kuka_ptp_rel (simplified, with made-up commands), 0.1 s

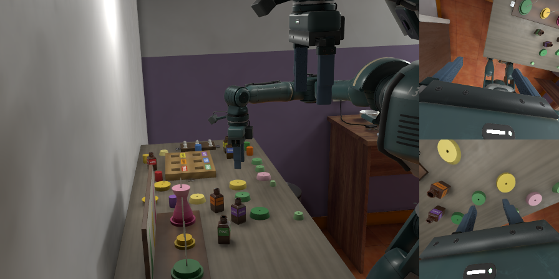R joints 66 72 -66 103 84 -94 -133, 423 -390 111, -1 0 -100, -31 -95 0, 58. L joints 144 42 -108 91 -50 109 -131, 394 223 435, 0 0 -100, 0 -100 0, 110. Torso joints 367. Base. Camera 612 898 554, -7 -96 -27, -100 9 -4

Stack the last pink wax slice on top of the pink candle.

R: PTP_REL {A1 -1.53, A2 3.65, A3 -0.15, A4 0.93, A5 0.74, A6 2.02, A7 -0.84}
